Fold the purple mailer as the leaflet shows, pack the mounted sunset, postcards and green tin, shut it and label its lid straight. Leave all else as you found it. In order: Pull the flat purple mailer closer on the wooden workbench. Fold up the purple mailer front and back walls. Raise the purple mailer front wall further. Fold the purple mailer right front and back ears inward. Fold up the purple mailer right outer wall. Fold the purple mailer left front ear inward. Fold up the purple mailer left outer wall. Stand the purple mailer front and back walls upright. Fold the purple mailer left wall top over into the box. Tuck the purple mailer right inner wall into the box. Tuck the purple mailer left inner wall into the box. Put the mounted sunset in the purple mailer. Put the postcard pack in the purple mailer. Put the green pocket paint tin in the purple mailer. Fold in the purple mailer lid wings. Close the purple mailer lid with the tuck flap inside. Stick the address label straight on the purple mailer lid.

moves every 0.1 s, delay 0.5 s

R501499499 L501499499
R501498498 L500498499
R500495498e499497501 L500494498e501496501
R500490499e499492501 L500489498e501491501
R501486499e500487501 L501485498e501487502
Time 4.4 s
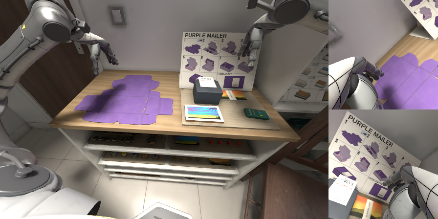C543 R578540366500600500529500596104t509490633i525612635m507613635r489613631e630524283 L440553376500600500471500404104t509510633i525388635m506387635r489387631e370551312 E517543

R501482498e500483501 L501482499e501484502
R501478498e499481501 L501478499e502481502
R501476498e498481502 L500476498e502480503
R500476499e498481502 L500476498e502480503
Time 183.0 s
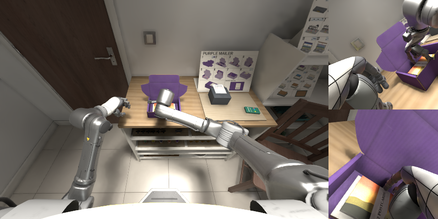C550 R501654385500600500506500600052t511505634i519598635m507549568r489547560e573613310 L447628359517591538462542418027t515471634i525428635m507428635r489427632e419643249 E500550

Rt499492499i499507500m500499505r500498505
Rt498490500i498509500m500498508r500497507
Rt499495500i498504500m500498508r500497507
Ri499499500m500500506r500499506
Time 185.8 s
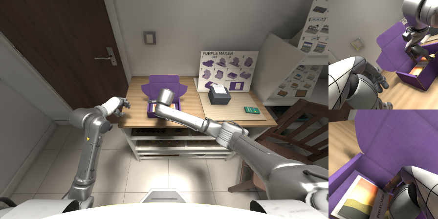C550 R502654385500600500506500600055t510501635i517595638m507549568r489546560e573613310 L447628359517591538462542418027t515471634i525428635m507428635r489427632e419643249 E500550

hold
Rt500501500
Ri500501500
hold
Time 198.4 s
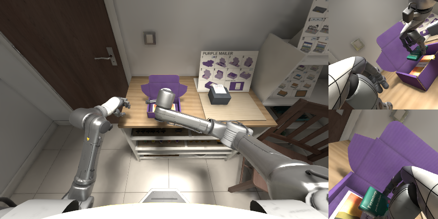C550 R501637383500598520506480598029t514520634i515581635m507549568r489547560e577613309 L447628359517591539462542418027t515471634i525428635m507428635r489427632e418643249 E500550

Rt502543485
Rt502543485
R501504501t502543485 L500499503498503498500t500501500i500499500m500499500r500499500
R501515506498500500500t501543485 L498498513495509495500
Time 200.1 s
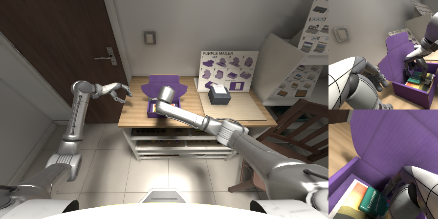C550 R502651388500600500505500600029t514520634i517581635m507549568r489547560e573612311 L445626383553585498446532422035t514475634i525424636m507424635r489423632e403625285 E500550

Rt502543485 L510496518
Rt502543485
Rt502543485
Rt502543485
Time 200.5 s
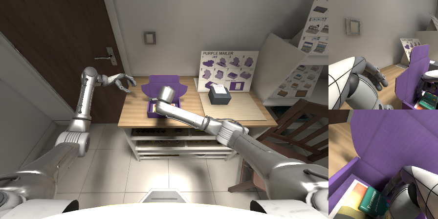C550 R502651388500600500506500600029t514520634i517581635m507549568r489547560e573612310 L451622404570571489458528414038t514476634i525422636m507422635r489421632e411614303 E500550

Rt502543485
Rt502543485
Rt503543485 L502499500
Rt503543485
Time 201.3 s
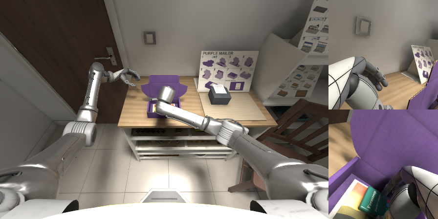C550 R502651388500600500506500600029t514520634i517581635m507549568r489547560e573612310 L456620414576565491467526409039t514477634i525422636m507422635r489421632e416609310 E500550

R500502499t503543485 L516497499
R501505499t503543485 L531494498
R501504499t503543485 L533495495
Rt503543485 L527498491
Rt503543485 L515500483
Rt503543485 L506500475501501499500
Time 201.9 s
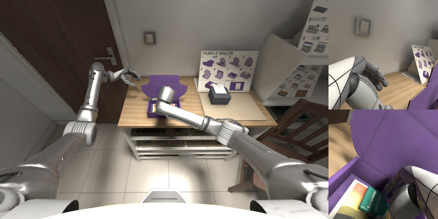C550 R502651388500600500506500600029t514520634i517581635m507549568r489547560e573612310 L456621414576565491467526409039t514477634i525422636m507422635r489421632e416609310 E500550

R501504498t503543485 L507500472
Rt503543485 L513501474e507518482
Rt503542485 L521501480500500500500
Rt503542485 L527500487t499503501
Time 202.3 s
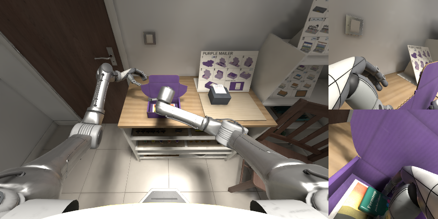C550 R501652388500600500505500600029t514520634i517581635m507549568r489547560e572612311 L468619413576565491467526409039t514477634i525422636m507422635r489421632e421613309 E500550

Rt504542485 L523499494
Rt503542485 L515499499t500502501
Rt504543485 L509500501t500501500
Rt504543485 L508500502
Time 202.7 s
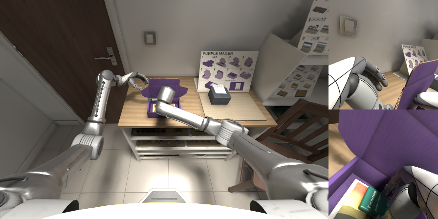C550 R502652388500600500505500600028t514520634i517581635m507549568r489547560e573612311 L472620402576565492467528410037t514475634i525422636m507422635r489421632e422621301 E500550

Rt504543485 Lt500499500
Rt504543485 L503499500
Rt504543485 Lt500498500
Rt504543485 Lt500498499
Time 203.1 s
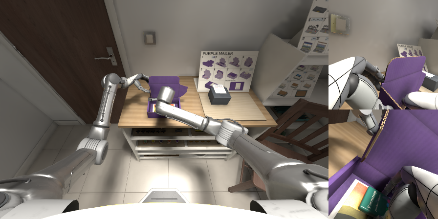C550 R502652388500600500505500600029t514520634i517581635m507549568r489547560e573612311 L480620399576565492466528410041t514478635i525422636m507422635r489421632e426624298 E500550

Rt503535489i505460486 L499499500t500497499
R500501498500502500500t501514497i501484497e499498502 L482499504498501500500
R499497497500503500500t500500501i502500500 L461499507495502501500i500501500r500501500
R499482492503502499500t500501500i502501500 L453499501495502503500r500500499
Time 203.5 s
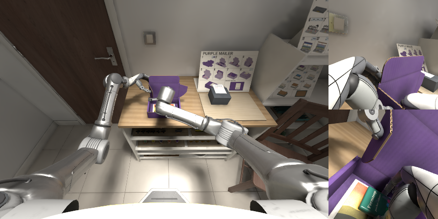C550 R502652388500600500505500600029t514520634i517581635m507549568r489547560e573612311 L482620399576565491466527410041t514479635i525422636m507422635r489421632e427624299 E500550

R500466486507500499500t500501500i502502500 L456498491496501506500i500502500m500501500r500501500
R507465483512500500500t500501499 L469496478495502511500t500498500r500501500
R517472482514500500500t500497499i501503500 L483496468494503515500t501490499i499506499m500503500r500502500
R531479480508497500500t499492499i500507500m500499505r500498504e536501489 L493498466494503517500t500499500i500501500r500502500
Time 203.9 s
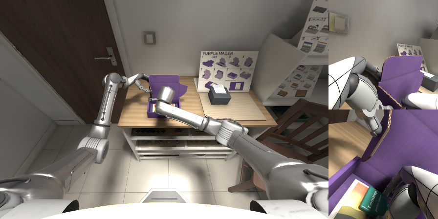C550 R501652388499600500507500600030t513519634i515581635m507549568r489547560e572612311 L478620400576565490466526410040t514478634i525422636m507422635r489421632e425623300 E500550

R543482479501494500500t499496500i499505500m500499506r500499506e547495488 L498500467494503518500t500496499i500504499r500503500
R548485481494491500500t499496500i499506500m500500506r500499506e552488488 L506501471495501518500t501486497i500509498m500506499
R549487483489488500500t500499501m500500506r500499506 L515501475496499518500t500500501i500502500m500502500r500502500
R548488488488485501500t499497500i499505500m500500506r500499505 L524503481499497518500t499500501i500500501m500501500r500502500e510502503
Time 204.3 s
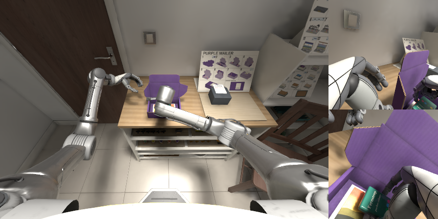C550 R503641383500599510508490599033t513518634i517584635m507549568r489547560e577612309 L461620396569570483461516409037t514476634i525423636m507422635r489422631e414618299 E500550

R548490493488485503500t500500501i499500500m500499505r500499504 L531504485501495517500t500494498i500504499m500504499r500503500
R546492499489485505500t500501500i500498500 L535505488503494517500t500501500i500500501m500502500
R543493504490486508500t500501500i500498500 L537506491504494517500t500494498i500503499m500502499r500503500
R539493508492487510500t500502500i500496500 L538507495506492515500t499506502i500497501m500499501r500501500
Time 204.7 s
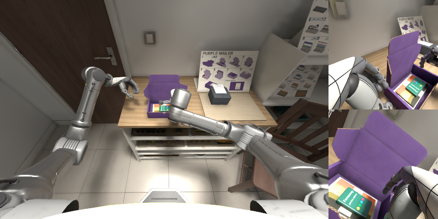C550 R518633376499599514500486599041t512512633i517590635m507548573r489545566e595611304 L458620382548584476458498409025t516469633i525429634m507426635r489425631e406619296 E500550

R536494511493488511500t500503500i500494500 L537509499508491513500t499501501i500501500r500502500
R531494516495489513500 L537510504510490510500t500489497i499507498m500504499r500502500
R525493520498490515500i500495500 L536512510512490507500t500501501i500501500m500502500
R518492523500492516500t500502500i500496500 L536515514513489506500t500499500i500501500m500501500r500502500
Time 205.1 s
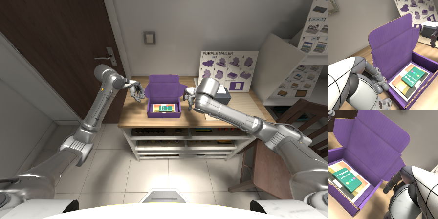C550 R538630372493600497478502598043t512511634i516592635m507547580r489544571e616601297 L468623376526594479467489406016t516463632i525433634m507430634r489428631e411620297 E500550

R511492526502494518500t500503500i500495500 L535519516512489505500t500493498i500503499m500502499r500501500e527501505
R504493528504496518500t501506500 L525531518503493503500t499503501i501498501m500501501e519495509
R498492530505498518500t500506499i501492499m500500499 L512541519494497502500t500495499i500501500m500502500e507488515
R487491533506500518500t500498500i500499500m499500500 L503533512493499500500t499508502i500496502m500500501e500489512
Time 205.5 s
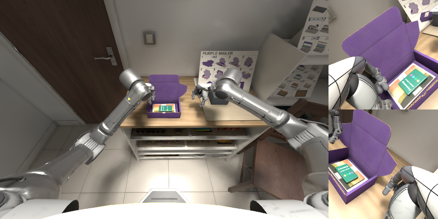C550 R552628376479596484460506591037t512513634i516586635m507547580r489544571e628591293 L484627376509599493482494402016t516464633i524434635m507430635r489430631e423622300 E500550

R478490535507502517500t500499500i500499500 L498518504e498496504
R472489534508504516500t500502501m500500501 L498510499500500499500
R470489533509505516500 L499509498
R479493521506503510500t500502500
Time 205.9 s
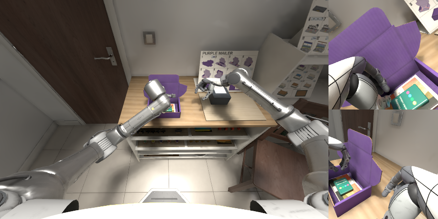C550 R557624388457588483450492586031t513517634i516581635m507547580r489544571e626591295 L498637384501600506496506400008t517459632i524436634m507433634r489432631e433622303 E500550

R492498507503502503500t501512498i501488498m500500498r500500498
Rt500502500i500500501m500501500r501500500 L500502500
Rt500506499i500497500
R499499499500500500500t499496501i499506501m500500501r500500501 L499502499t500500501
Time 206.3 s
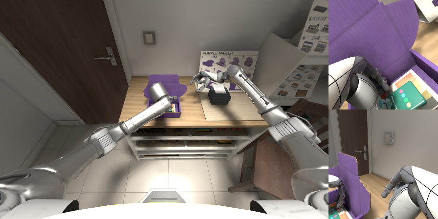C550 R548620404435575492456471585029t513518634i516579635m506547580r489544571e615596302 L499647387500600500497500400017t516466634i524433636m507433635r489432631e433620305 E500550

hold
R494499501499500500500
R485499505497500500500 L499504499
R479500504497500500500 L499505499
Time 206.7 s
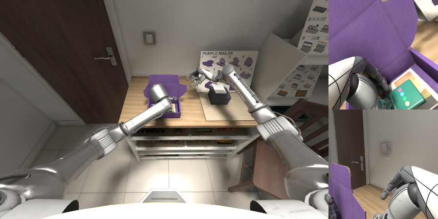C550 R543618410428569498462463585017t515527633i517573634m507547579r489544570e609599305 L499648387500600500497500400018t516467634i524433636m507433635r489432631e434620305 E500550

R478500496
R483499487501500499500
R491500478502500500500 L499505499
R493500474503500501500
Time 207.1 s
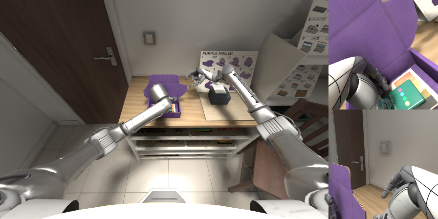C550 R542618410428569498462463585023t514523634i516578635m507547580r489544571e608599306 L499648387500600500497500400017t516466635i524433636m507433635r489432631e433620305 E500550

R489500475 Lt500501500
R482500479e505505492 Lm500497501
R475500485t500498500e498504498 Lm500496501
R475500491 Lm500495501
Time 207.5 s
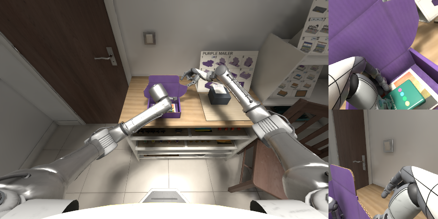C550 R534619409428569496462465585024t514523634i516578635m507547580r489544571e606600306 L500648387501600500497500400017t516466635i524433636m507433635r489432631e434620305 E500550

R482500497 Lm500495501
R489500501 Lt500502501
R491500502
R492500502
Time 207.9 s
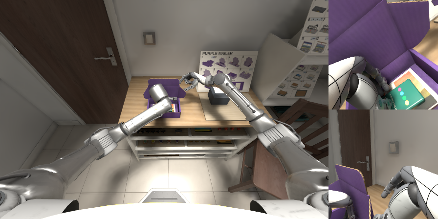C550 R530619400428569498462462584023t514523634i516578635m507547580r489544571e611604300 L499648387500600500497500400015t516465634i524433636m506436635r489432631e433620305 E500550

Rt500501499
Lt500502500
Lm500499500
Rt500502500m500501501
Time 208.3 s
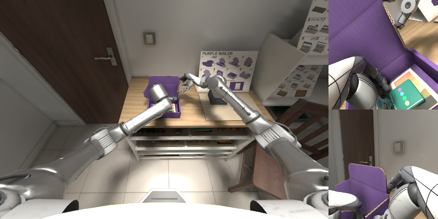C550 R523619398428569498462463584025t514522634i516578635m507547580r489544571e608606300 L499648388500600500497500400017t516466634i524433636m506432636r489432631e434620305 E500550

R504499500499499499500t500503500 L499498497501499500500m500501500
R522499505497498499500m499501502 L501479488506498500500t500500501i500501500r500501500
R538498508496498500500i500501500m499500501 L503460481510498500500t500499501i500503500m500503500r500502500
R542496505500499501500 L503456480511499500500t500498499i500502499m500501499r500503500
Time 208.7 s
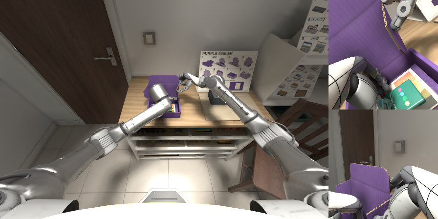C550 R521619398427569498462463585025t514521634i516578635m507547579r489544571e607606301 L499648388500600500497500400018t516466634i524433636m506431636r489432631e434620305 E500550

R536497501506500502500t499497501i500502500 L503462484511499500500t501487496i500508497m500505498r500505500e497499501
R522497498511500503500m500500499 L502468488511499500500t501496500i500503500m500502500r500502500e497498503
R511497497514499504500t500497500i500502500 L501469492510500500500i500502501m500504501r500504500e498497504
R504497496516499504500t500497500i500502500 L501466495511500500500t500501502i500501502m500503501r500505500e499494505
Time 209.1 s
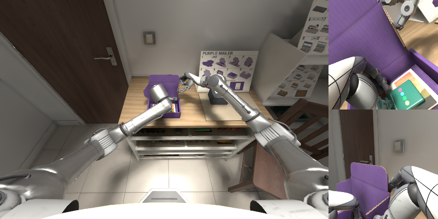C550 R526619399428569495460465585024t514523634i516579635m507547580r489544571e609604301 L500645385500600504499504400019t516467634i524433636m506432636r489432631e434621303 E500550

R502497495516499505500t500499500 L501461499514500501500t500497500i500504500m500505500e499491508
R502497495516499505500t500497500i500503500 L500454506516500501500t501495500i500506500m500506500r500505500e499488513
R502497495516500505500i500502500 L500452514516500500500t501495500i500506500m500505500r500504500e499485517
R501497496516500505500t500496500i500504500 L499457523516500500500t501496500m500505500e497483517
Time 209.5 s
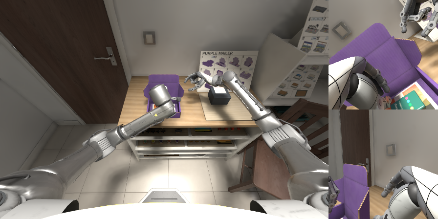C550 R541618401426567500461457582027t514521634i516581636m506547581r489544571e613604297 L501628379501598521500521402005t517459633i524439634m506436634r489437631e431621303 E500550

R500498495516499505500t500498500i500501500 L498467525514500500500t501490497i499507498m500503499e496485513
R500497495516499505500t500496500i500504500 L498482515508500500500t502478491i497513494m500507497
R500497495516499505500t500498500i500501500 Lt502482493i498510495m500505497
R501497495516499505500t500496500i500504500 Lt501486495i498508496m500504498
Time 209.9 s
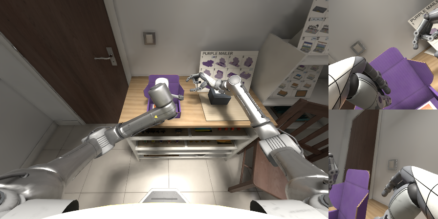C550 R543617400422560514463436568030t513519634i516583636m506547580r489544571e611611292 L502611380500591541500541409001t517458634i525442636m506441636r489442631e431618306 E500550

R500498496514499505500i500503500 Lt501496498i500504498m500501499
R499499498508499503500 Lt500499499i500503499m499500500
R499499499
Rt500499500 Lm500501500
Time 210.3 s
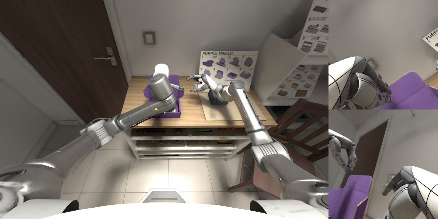C550 R543615398417548529469417547036t513515634i516587636m506547580r489544571e602621287 L502596390500582557500557418000t518453634i525445636m507446635r489445631e430612312 E500550

hold
hold
hold
R498499499 L497499499
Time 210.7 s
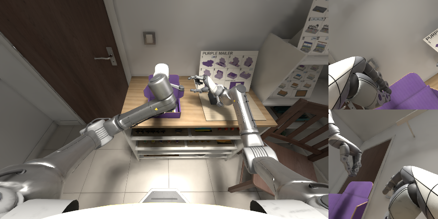C550 R544614398415538535473409533041t512512634i516590636m506547580r489544571e597623288 L502596390500582557500557418000t518454634i526444636m507446635r489445631e430612312 E500550

R497499499
L498499498
R499498498
L499499499501500500500
hold
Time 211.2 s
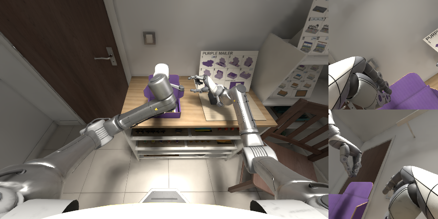C550 R544614398414538535473409532042t512511634i516590636m506547580r489544571e597623288 L502596390500582557500557418000t518455634i526444636m507446635r489445631e430612312 E500550

L498499503
L498499511500501499500
L499498516
L499499517500501500500i499503499
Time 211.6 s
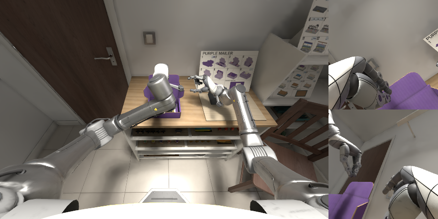C550 R543614398414538535473409532042t512511634i516590636m506547580r489544571e597623288 L502596390500582557500557418000t518455634i526444636m507446635r489445631e430612311 E500550

L499498517
L499498517e500491508
L499500512
L499504503499500500500i499504499r500504500
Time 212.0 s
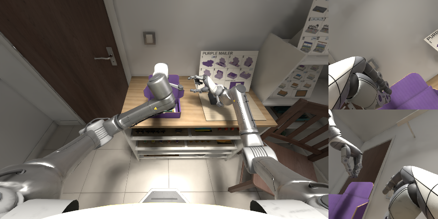C550 R543614398414538535473409532042t512511634i516590636m506547580r489544571e597623288 L501596392501582557500557418000t518455634i526444636m507446635r489445631e430612312 E500550

L498505494498500500500
L498506486497500500500
L498508482497500500500
L499509480497500500500
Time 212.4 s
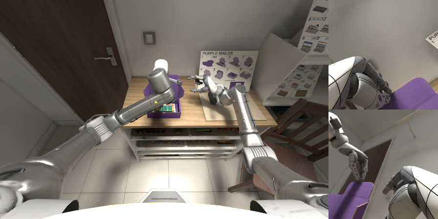C550 R543614398414538535473409532042t512511634i516590636m506547580r489544571e597623288 L502596400501582557499557418000t518455634i526444636m507446635r489445631e430609315 E500550

L499512481
L499516483i499502499r500496500
L498521486500500499500e493512488
L498527491503500499500e490514485
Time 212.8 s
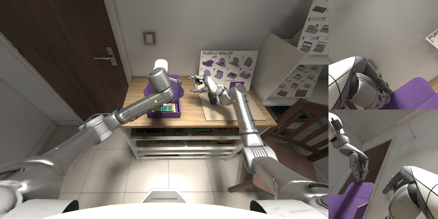C550 R543614398414538535473409532042t512511634i516590636m506547580r489544571e597623288 L501596398501583556499556417000t518455634i526445636m507443636r489448631e430610314 E500550

L498530496507500500500e490516482
L498528499509500500500i499505499r500504500e490514482
L498524499510500500500i499505499e491512484
L499523500509500500500e493510486
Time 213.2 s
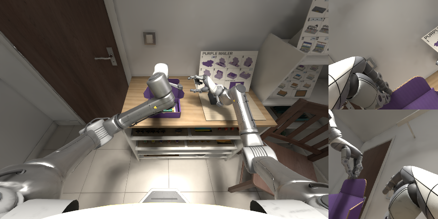C550 R543614398414538535473409532042t512511634i516590636m506547580r489544571e597623289 L502598391501583555499555417000t518455634i526445636m507444634r489448631e430613312 E500550

L499522502508500500500e495508489
L499521505507500500500e496506492
L498505503502500500500
L495476497493500499500r500498500
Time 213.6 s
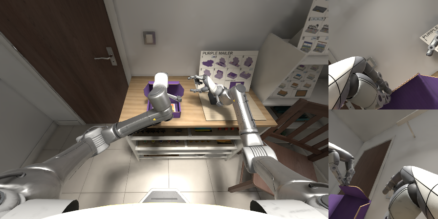C550 R543614398414538535473409533042t512511634i516590636m506547580r489544571e597623288 L501607388501577563499563423000t518455634i526444636m507446635r489445631e425618305 E500550

L490461494488500500500t501497499i499502499m500499500r500497500e501485517
L486467498488501501500t500501500i500498500m500496500r500494500e496482518
L481476503489502501500t500503500i501493501m500496500r500493500e490483515
L478482504488505502500t499506500i500494499m500492500r500491500
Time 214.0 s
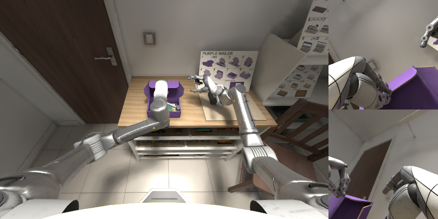C550 R543614398414538535473409532042t512511634i516590636m506547580r489544571e597623288 L502616390501569573499573431000t518455634i525445636m507446635r489449631e423622300 E500550

L477487502487508503500t500502500i501491501m500497500r500496500
L479489500486511503500t499504500i500490500m500495500r500495500
L479492498486512503500t500501501i500496500m500499501r500498500
L479494497487513502500t499504500i499497499m500495500r500495500
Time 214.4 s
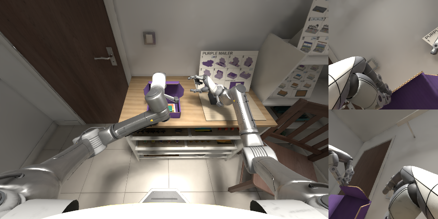C550 R543614398414538535473409532042t512511634i516590636m506547580r489544571e597623288 L498605389501578563498563422000t517457634i525446635m507445635r489446631e422617305 E500550

R499499499 L479496498488514501500t500502500m500497500r500497500
L478497499489515501500t499505500i500495500m500494500r500495500
L476500499490515499500t500502500i500498500m500499500r500499500
L474503500492516495500t499504500i500496500m500496500r500496500
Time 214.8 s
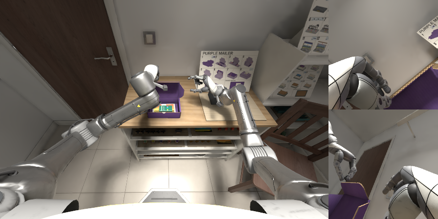C550 R543614398414538535473409532042t512511634i516590636m506547580r489544571e597623288 L489599390504589546486546412006t517461634i525438636m507439635r489438631e414609310 E500550

L473505501494516492500i500498500m500498500r500498500
L473506502495516490500t499505500i500495500m500495500r500495500
L474508503497515489500t500502500i500498500m500498500r500498500
L476509504498514488500t499504500i500495500m500496500r500495500
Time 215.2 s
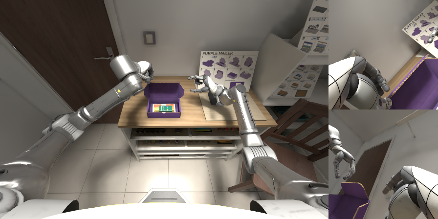C550 R543614398414538535473409532042t512511634i516590636m506547580r489544571e597623288 L480598389509596528466529411014t516464634i525434635m507434635r489433631e402601310 E500550

L479510504500513487500t500502500i500498500m500498500r500498500
L481510505502512486500t499505500i500495500m500495500r500495500
L486510505504509485500t500502500i500499500m500498500r500499500
L494510505507505484500t499505500i500496500m500495500r500496500
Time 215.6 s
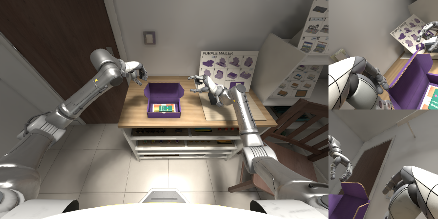C550 R543614398414538535473409532042t512511634i516590636m506547580r489544571e597623288 L470600389523596514447524419022t515469634i525430635m507430635r489430631e388596305 E500550

L499510505509503484500t500502500i500499500m500498500r500499500
L501511506509502484500t499505500i500495500m500496500r500495500
L503511506509500484500t500502500i500498500m500499500r500498500
L505511505510499484500t499505500i500495500m500496500r500495500
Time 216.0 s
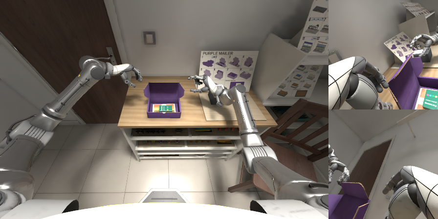C550 R543614398414538535473409532042t512511634i516590636m506547580r489544571e597623288 L462604391543590507437535431030t515472634i525426635m507426635r489425631e382596298 E500550

R497499498 L506510505510499484500t500502500i500498500m500498500r500499500
R491499497500501500500 L506509505510500484500t499504500i500496500m500495500r500496500
R487499497 L507510505510500484500t500501500i500499500m500498500r500499500
R486499497500501500500 L507510505510499484500t499504500i500496500m500496500r500495500
